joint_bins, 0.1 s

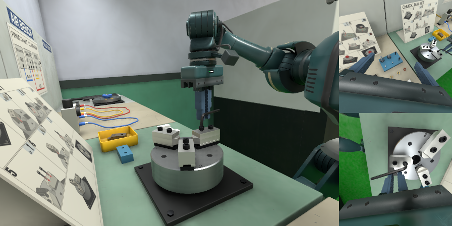R joints 121 23 -110 94 -62 82 -56, 453 -68 146, 1 1 -100, 86 51 1, 12. L joints 55 78 -2 127 -87 90 17, 393 317 318, 76 -25 -60, -40 -91 -13, 110. Torso joints 317. Base. Camera 624 343 263, -19 -95 -24, -98 21 -6

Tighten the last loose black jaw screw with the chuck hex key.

128 121 130 126 130 126 139 28 129 128 128 128 128 128 128 255 128 128 128 128
